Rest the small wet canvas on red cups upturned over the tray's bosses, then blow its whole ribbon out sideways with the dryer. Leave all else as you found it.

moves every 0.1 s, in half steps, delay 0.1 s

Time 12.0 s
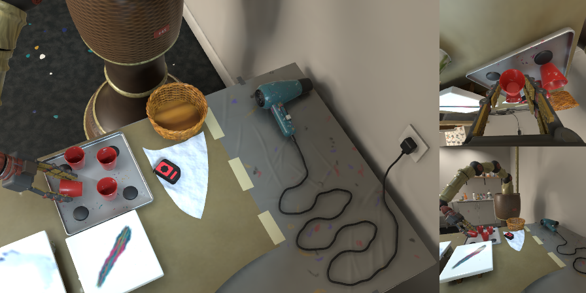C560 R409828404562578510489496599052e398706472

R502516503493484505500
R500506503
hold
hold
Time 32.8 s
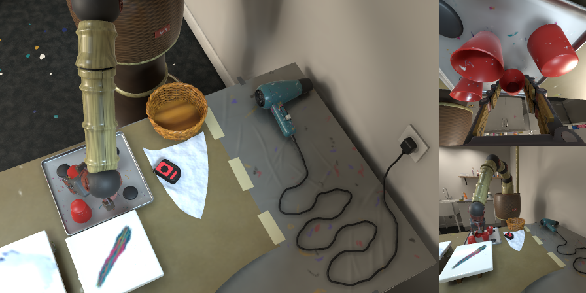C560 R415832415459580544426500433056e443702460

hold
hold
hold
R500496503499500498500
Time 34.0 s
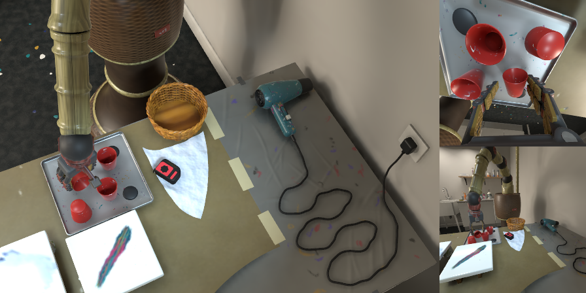C560 R415831417484597516427499432070e433680467

R497496507468500469500
R496494505470500472500
R496496505475500476500
R496498505479500481500
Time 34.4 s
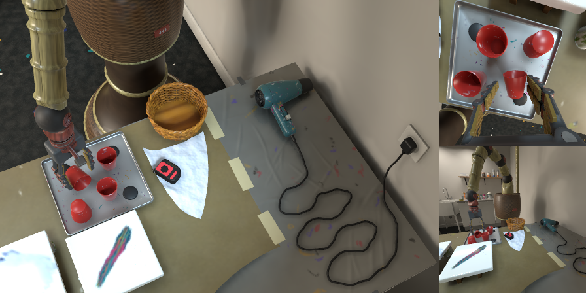C560 R414830418506600493427500432070e423671474

R496498505482500481500
R499498506483500483500
R499498506483500483500
R499498506480500482500
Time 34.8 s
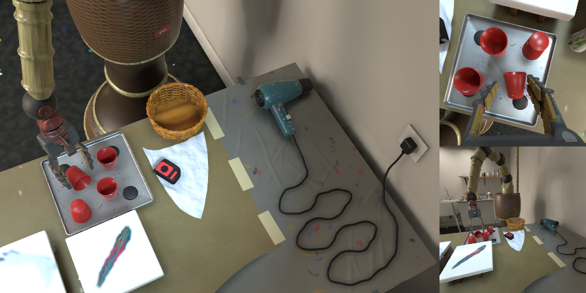C560 R414831418518596480427500432070e416671480

R499500506477500477500
R499502506473500473500
R499502506469500470500
R499502506465500468500
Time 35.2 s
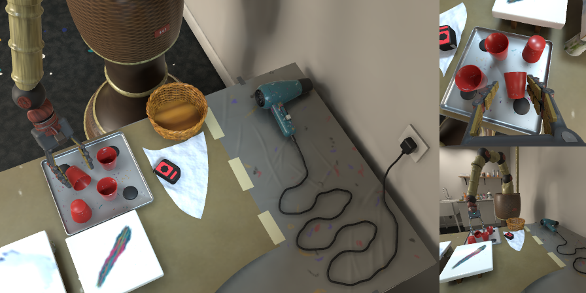C560 R414832419534586463426500432070e410678489

R499504506464500467500
R499502506466500470500
R499500506474500477500
R500498503482500486500
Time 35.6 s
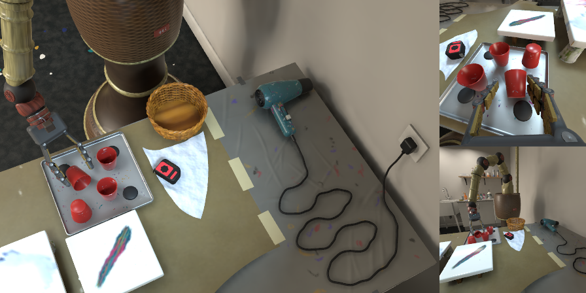C560 R413833419551566444426500432070e401691496

R502498503493500493500
hold
hold
hold
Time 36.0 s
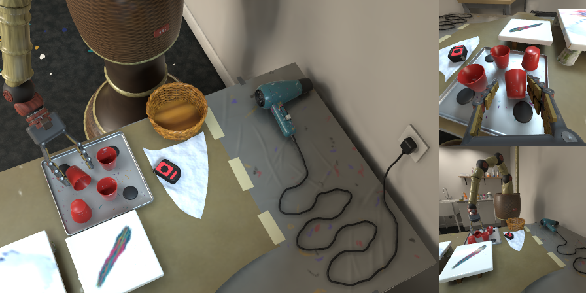C560 R413833419554560441426499432070e399696498

R494498499
R490500493
hold
R497496500
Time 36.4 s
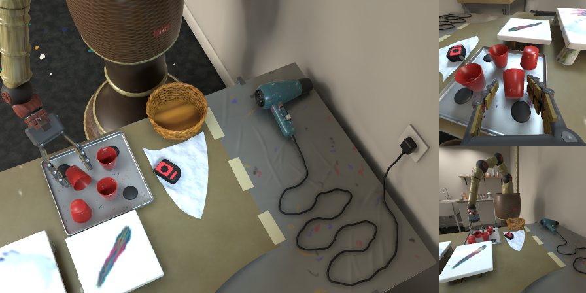C560 R412833418554560441426500432070e398696497

hold
hold
R501496502499500498473
hold
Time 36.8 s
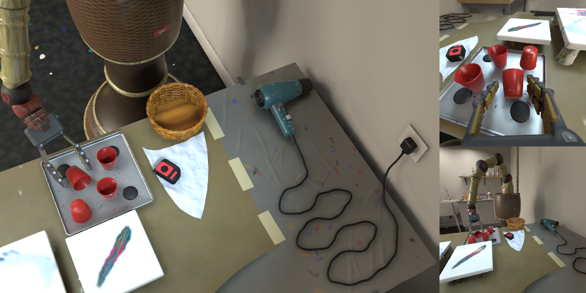C560 R412833418554560441426500432070e398696497

R500496503
hold
hold
hold
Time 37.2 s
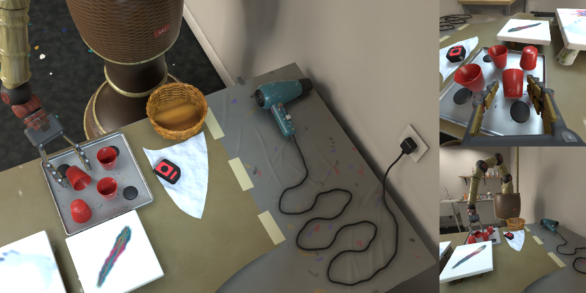C560 R412833418554560441426500432070e398697497

hold
hold
hold
hold
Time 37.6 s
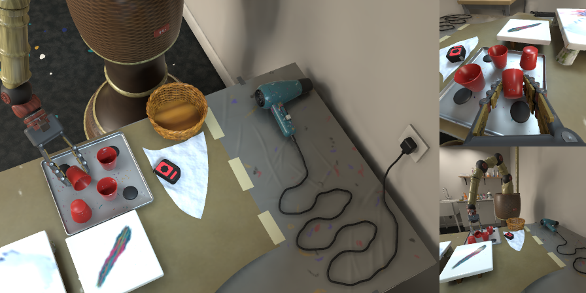C560 R412833418554560441426500432052e398697497

hold
hold
hold
R500488503501498502500
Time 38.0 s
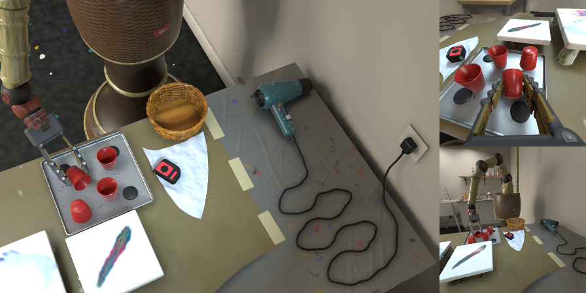C560 R412833418554560441426500432049e398697497

R498480501503496500500
R496472501512486496500
R494472502523474494500
R490480500535462494500
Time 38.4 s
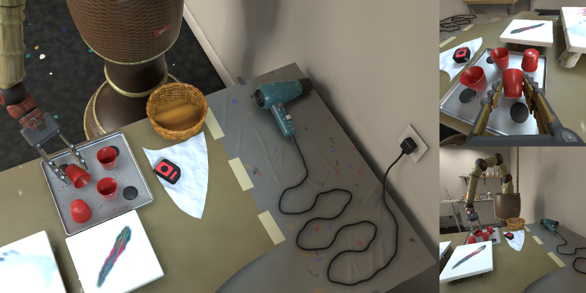C560 R411829418559562449431505427049e397694496

R487488502546456499500
R485492503550454508500
R488492504552456517500
R491490504551460527500
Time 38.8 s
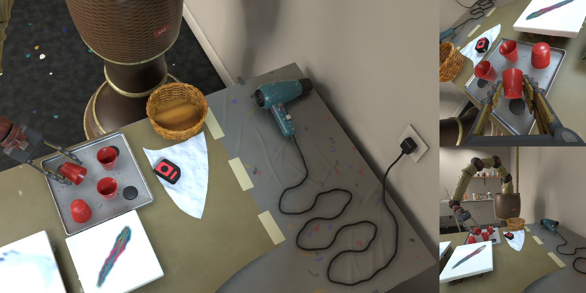C560 R408827418568573492457531416049e394695484

R492490506548462537500
R493490507543464546500
R495492506536466553500
R495492506527468562500
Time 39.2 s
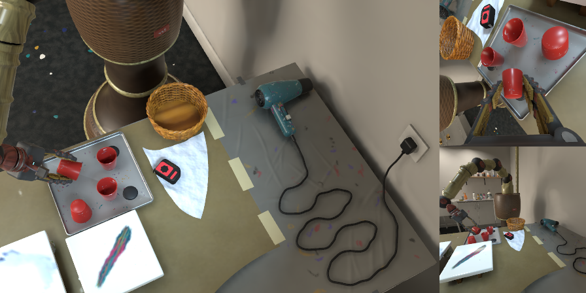C560 R407826419541584535467550420049e404700472

R496492508520470566500
R497490510508472570500
R497490510498472573500
R497492512486472574500
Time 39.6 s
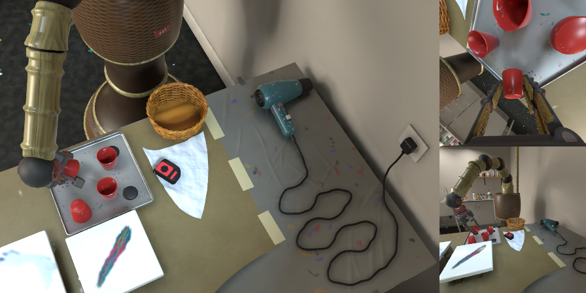C560 R405825420489587549461542418049e423698467

R498494514480472571500
R499500513474474560500
R500504510473476549500
R499508508480484531500
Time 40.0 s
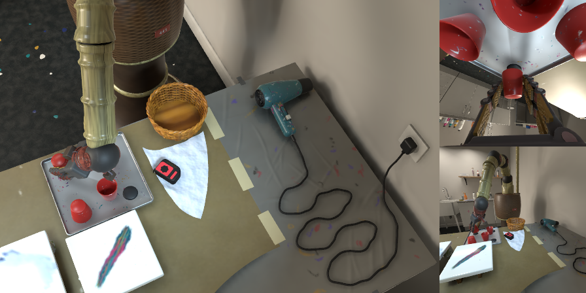C560 R404825422442576529465510407049e442693470

R499508506489492515500
hold
hold
R501496502
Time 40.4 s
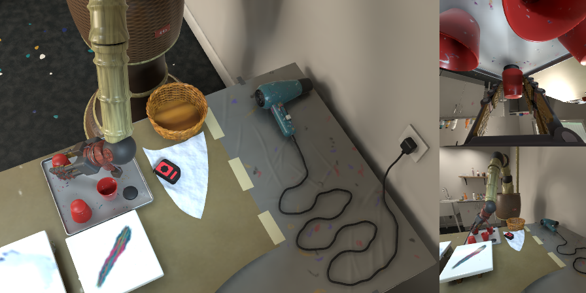C560 R404827423432571521470500405049e447694472

hold
hold
R501502504
R499508506
R498514504
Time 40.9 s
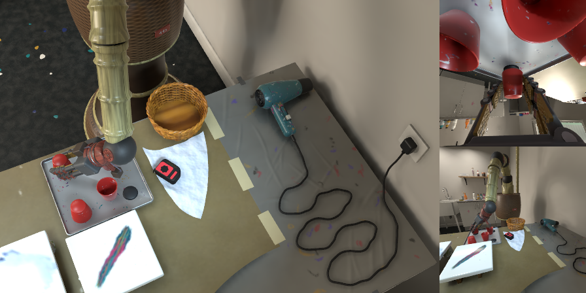C560 R404827423432571521470500405049e448694472

R498516504
R500512503
R500506503
R500502503
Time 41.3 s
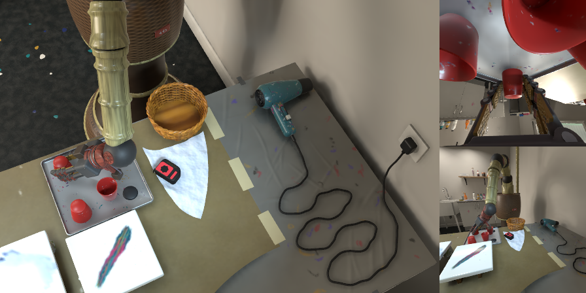C560 R404831423432571521470500405049e447698471

hold
hold
R500498503500500500529
hold
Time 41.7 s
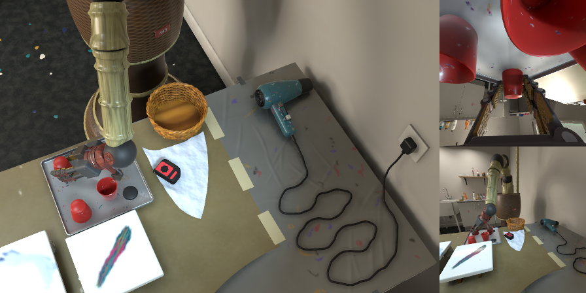C560 R404832423432571521470500405049e447698471

hold
hold
hold
hold
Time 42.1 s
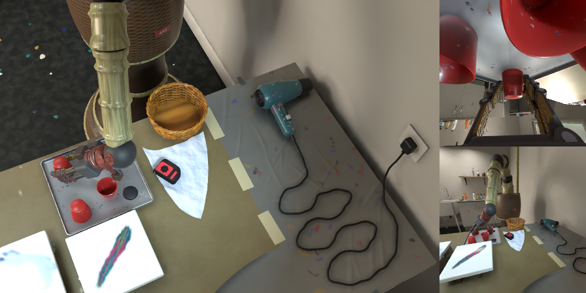C560 R404832423432570521470500405052e447698471

hold
hold
hold
hold
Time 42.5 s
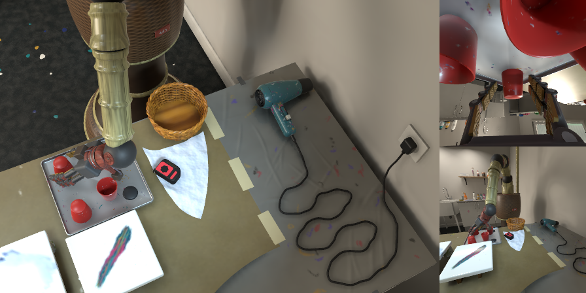C560 R404832423432571521470500405078e447698471

R504492502
R506482501
R512466499500498500500
R518450497502496499500
R522442499513482498500
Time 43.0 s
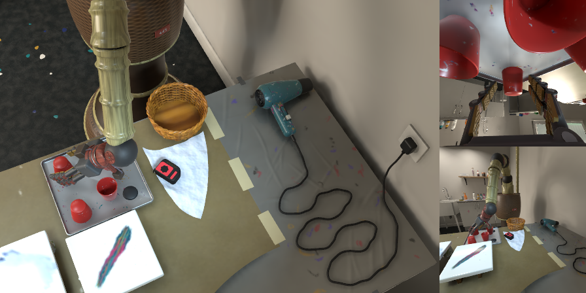C560 R405829423432570521471500404078e448696472

R520442503528462497500
R519448506543440494500
R523454508557424494500
R528460515564414496500
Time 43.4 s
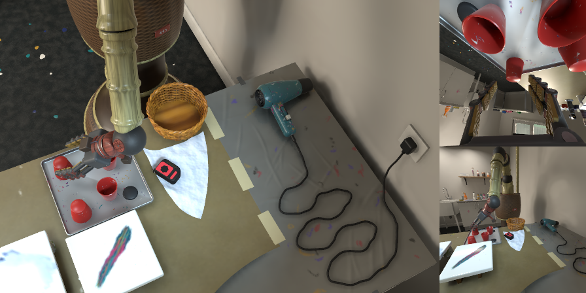C560 R410817423430569515499519402078e452685475

R534466517566412500500
R540470521567412501500
R546476519568412503500
R548478520569412507500
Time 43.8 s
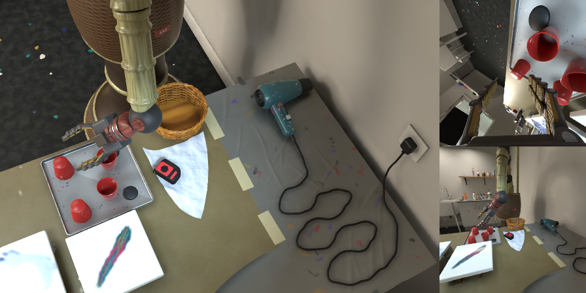C560 R417810426426567500554560441078e458674480

R548484522569414510500
R551490523570414512500
R551494523569414514500
R548500522566414517500
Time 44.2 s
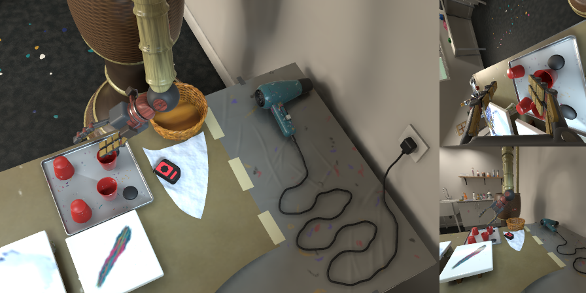C560 R428807430427567486564574521078e466667485

R542504521566414520500
R538510519567414521500
R533514516565414522500
R527520513562414525500
